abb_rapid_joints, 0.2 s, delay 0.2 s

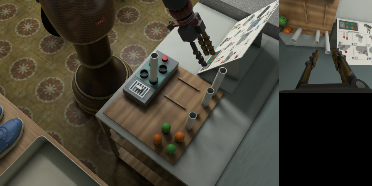R joints -8 15 50 73 42 12 -53, 757 144 268, 51 21 -83, -38 92 0, 49. Torso joints 415. Camera 1053 -411 1067, -38 28 -88, 64 76 -3
MoveAbsJ [-8.2,14.8,49.9,73.2,42.1,11.9,-53.4], vmax, fine, tool0;
g_MoveTo 48.9;
Set_torso [415.3];

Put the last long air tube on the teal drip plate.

MoveAbsJ [-9.6,21.7,49.9,65.6,43.1,11.8,-54.5], vmax, fine, tool0;
